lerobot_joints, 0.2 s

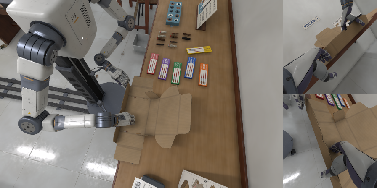R joints -24 39 6 120 50 -69 -28, 340 -317 826, -13 -11 -99, 76 63 -17, 87, tips 15 -4 125, 21 98 125, 4 98 125, -13 99 122, -28 99 105. L joints 30 20 -118 109 -55 -84 100, 269 -62 813, 51 -25 -82, -73 37 -57, 52, tips 15 -13 125, 21 -80 125, 4 -80 125, -12 -81 122, -28 -83 110. Torso joints 783. Base. Camera 518 -500 1676, -11 41 -90, 98 20 -3
{"right_j1.pos": -23.7, "right_j2.pos": 38.7, "right_j3.pos": 5.6, "right_j4.pos": 119.6, "right_j5.pos": 49.5, "right_j6.pos": -68.6, "right_j7.pos": -27.5, "right_grip.pos": 91, "right_thumb_x.pos": 14.8, "right_thumb_y.pos": -4.1, "right_thumb_z.pos": 124.6, "right_index_x.pos": 20.9, "right_index_y.pos": 98.1, "right_index_z.pos": 125.0, "right_middle_x.pos": 4.2, "right_middle_y.pos": 97.6, "right_middle_z.pos": 125.2, "right_ring_x.pos": -12.7, "right_ring_y.pos": 99.1, "right_ring_z.pos": 122.0, "right_little_x.pos": -28.2, "right_little_y.pos": 99.3, "right_little_z.pos": 105.1, "left_j1.pos": 29.6, "left_j2.pos": 19.7, "left_j3.pos": -118.2, "left_j4.pos": 109.2, "left_j5.pos": -54.6, "left_j6.pos": -84.3, "left_j7.pos": 99.6, "left_grip.pos": 54, "left_thumb_x.pos": 15.0, "left_thumb_y.pos": -13.2, "left_thumb_z.pos": 124.5, "left_index_x.pos": 20.7, "left_index_y.pos": -80.1, "left_index_z.pos": 125.4, "left_middle_x.pos": 3.8, "left_middle_y.pos": -80.2, "left_middle_z.pos": 125.4, "left_ring_x.pos": -12.3, "left_ring_y.pos": -80.7, "left_ring_z.pos": 122.0, "left_little_x.pos": -28.1, "left_little_y.pos": -82.8, "left_little_z.pos": 109.5, "t1.pos": 782.8, "forward.pos": 0.0, "left.pos": 0.0, "turn_left.pos": 0.0}

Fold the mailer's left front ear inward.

{"right_j1.pos": -22.7, "right_j2.pos": 38.6, "right_j3.pos": 4.4, "right_j4.pos": 118.1, "right_j5.pos": 49.2, "right_j6.pos": -69.2, "right_j7.pos": -27.5, "right_grip.pos": 95, "right_thumb_x.pos": 13.9, "right_thumb_y.pos": -3.5, "right_thumb_z.pos": 124.6, "right_index_x.pos": 20.9, "right_index_y.pos": 98.2, "right_index_z.pos": 125.0, "right_middle_x.pos": 4.0, "right_middle_y.pos": 107.6, "right_middle_z.pos": 125.3, "right_ring_x.pos": -12.6, "right_ring_y.pos": 99.3, "right_ring_z.pos": 121.9, "right_little_x.pos": -28.3, "right_little_y.pos": 99.4, "right_little_z.pos": 105.2, "left_j1.pos": 32.7, "left_j2.pos": 19.7, "left_j3.pos": -114.6, "left_j4.pos": 109.2, "left_j5.pos": -47.3, "left_j6.pos": -81.0, "left_j7.pos": 98.7, "left_grip.pos": 56, "left_thumb_x.pos": 14.7, "left_thumb_y.pos": -12.9, "left_thumb_z.pos": 124.5, "left_index_x.pos": 20.7, "left_index_y.pos": -82.1, "left_index_z.pos": 125.4, "left_middle_x.pos": 3.8, "left_middle_y.pos": -82.2, "left_middle_z.pos": 125.4, "left_ring_x.pos": -12.3, "left_ring_y.pos": -82.7, "left_ring_z.pos": 122.0, "left_little_x.pos": -27.1, "left_little_y.pos": -84.8, "left_little_z.pos": 109.5, "t1.pos": 782.4, "forward.pos": -0.2, "left.pos": 0.0, "turn_left.pos": 0.0}
